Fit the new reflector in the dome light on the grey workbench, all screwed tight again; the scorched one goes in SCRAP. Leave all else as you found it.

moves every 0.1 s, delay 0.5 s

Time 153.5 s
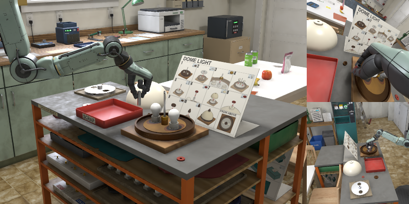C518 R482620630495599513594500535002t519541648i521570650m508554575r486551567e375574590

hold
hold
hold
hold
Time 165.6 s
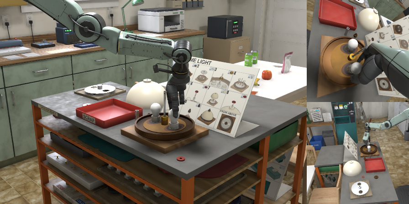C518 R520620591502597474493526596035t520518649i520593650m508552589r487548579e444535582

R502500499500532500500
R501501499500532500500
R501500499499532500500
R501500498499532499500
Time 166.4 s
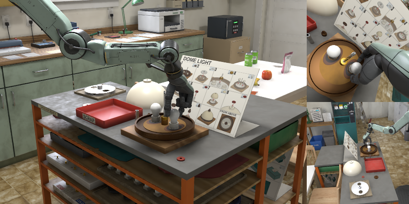C518 R521620590479596483574526562037t520518649i520595650m508552589r487548579e428551583

R500500498500532500500t500502500i500499500
R500500498500532500500t500504500i500497500
R499501499499530500500t500506500i500494500
R499500500499518500500t500510500i500490500
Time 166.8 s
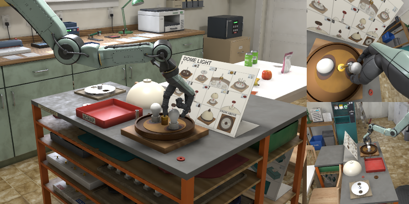C518 R521620590474596497596526512036t520518649i520594650m508552589r487548579e422556585

Rt500506500
R500500500i500496500
R500500500500498500500t500507498i501493498m500500497r500501497
R500500501500486500500t501511497i502489497m500500496r500500496
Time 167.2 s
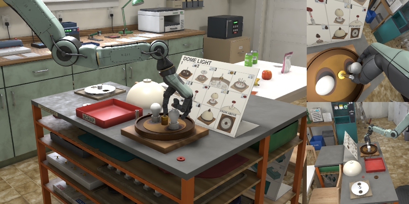C518 R521620590475597508591526468028t520524649i520589650m508552589r487548579e420557588

R501500502500473500500
R501499502500469500500t501512498i502487498m500500496r500500497
R500499502500468500500i501488498m500500496r500500497
R500499502501468500500t500512498m500500496r500500497
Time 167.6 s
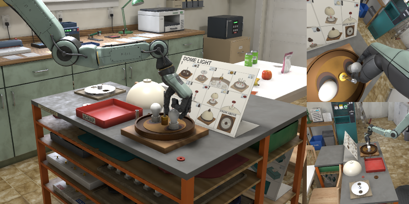C518 R521620590475597508591526468023t520527649i520585650m508552589r487548579e420557589

R500500502501468500500m500500496r500501497
R499500502501468500500m500500496r500501497
R499499502500468500500
R499500502500468500500m500501497r500501497
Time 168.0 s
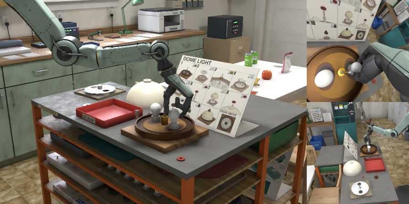C518 R521620590474596496596526511021t520528648i520584650m508552583r487549574e421556586

R498500501501468500500
R498499501501468500500
R498500501500468501500m500501499r500502499
R498500501500468501500
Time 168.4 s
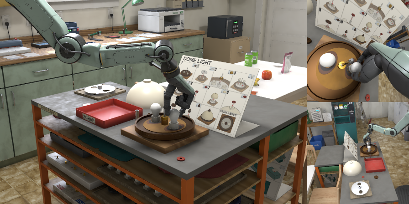C518 R521620590479596484579526556021t520528648i520584650m508552578r487550570e426553584

R498500501500468500500
R498500500500468500500
R498500500500470501500t500509498i501491498
R499500500500481501500t500503500i500497500
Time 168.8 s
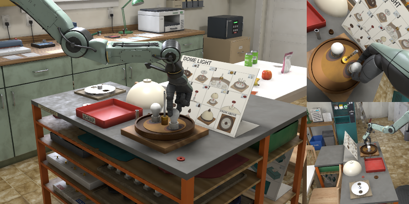C518 R520620590490596476537526589022t520528648i520584650m508554576r486551568e433546582

R499500500500493500500t500499500i500501500
hold
R500500500500502500500t499499500i500501500
R501500500500514500500t500499500i500501500
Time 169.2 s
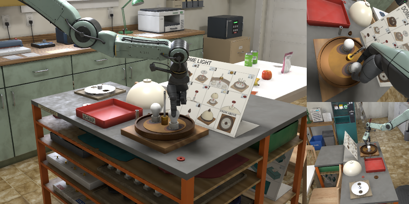C518 R520620590501596474497526596022t520528648i520584650m508554576r486552568e442536582

R502500500500527500500
R502500500500532500500t500496500i500505500m500500501r500499501
R502499499500532500500t500492500i500508500m500499506r500498505
R502500499500532500500m500500507r500497508
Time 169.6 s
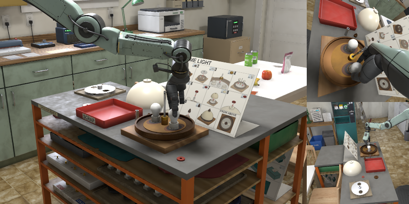C518 R520620590503596474491526596025t520526649i520586650m508554576r486552568e443535582

R502500499500532499500m500500507r500497508
R501500499500532499500i500502500m500500507r500499506
R501500499500533499500m500499506r500500504
R501500499500532500500m500499505r500500503
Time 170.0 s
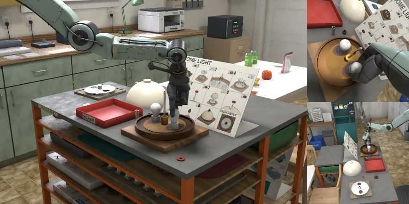C518 R520619590489596476540527588033t520521649i519592650m508553579r487550571e435544582

R501501498500532500500
R501500498499532500500
R500500498499532500500t500502500i500498500
R500500498500532499500t500504500i500496500
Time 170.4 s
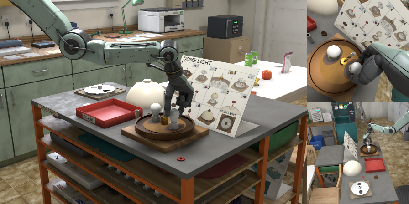C518 R521619590480597484574526562037t520517649i519595650m508553587r487549578e427552583

R500501499500532500500t500501500i500499500
R500500499499532500500t500504500i500497500
R499500498499530500500t500506500i500494500
R499500499500518500500t499510500i500490500
